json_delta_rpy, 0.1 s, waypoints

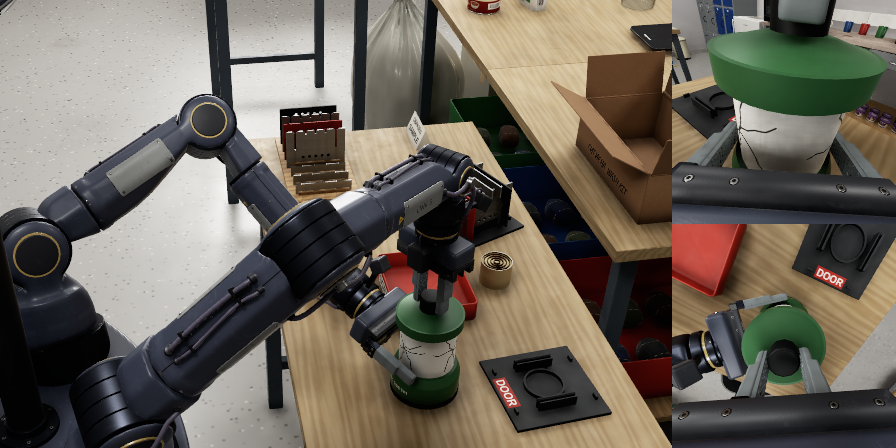R 556 -180 1025, 0 0 -100, 20 -98 0, 34. L 558 -183 905, 30 -91 -30, -95 -31 1, 101. Base. Camera -139 -1038 1920, 43 70 -57, 86 -52 1

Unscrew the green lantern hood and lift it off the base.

{"right": {"position": {"x": 0.8, "y": 0.9, "z": -0.4}, "rotation": {"roll": -0.2, "pitch": -0.4, "yaw": 2.7}, "grip": 0.40}, "left": {"position": {"x": -0.9, "y": -0.2, "z": -0.3}, "rotation": {"roll": 0.2, "pitch": -0.1, "yaw": -0.5}, "grip": 0.88}, "base": {"forward": 0.0, "left": 0.2, "turn_left": 0.0}}
